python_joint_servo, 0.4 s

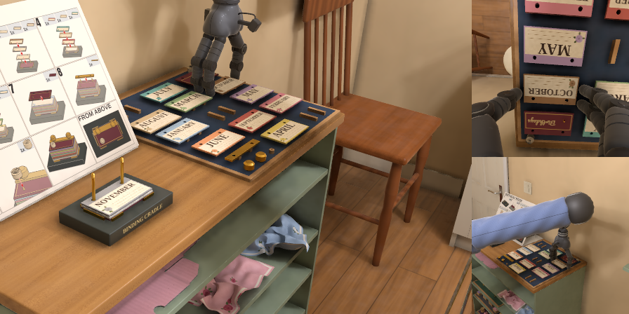R joints 119 51 -130 107 -69 12 63, 731 -402 829, 0 1 -100, 20 98 1, 105, tips 0 -65 177, 15 63 178, -15 63 178. Torso joints 562. Camera 264 880 1346, 27 -84 -46, -94 -34 7
arm.servo_j([2.080, 0.894, -2.267, 1.862, -1.205, 0.212, 1.102])
arm.gripper.move(0.105)
arm.move_thumb(0.000, -0.065, 0.177)
arm.move_index(0.015, 0.063, 0.178)
arm.move_middle(-0.015, 0.063, 0.178)
torso.move(0.562)

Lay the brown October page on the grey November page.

arm.servo_j([2.079, 0.894, -2.268, 1.863, -1.206, 0.211, 1.104])
arm.gripper.move(0.084)
arm.move_thumb(0.000, -0.063, 0.176)
arm.move_index(0.015, 0.058, 0.178)
arm.move_middle(-0.015, 0.057, 0.178)
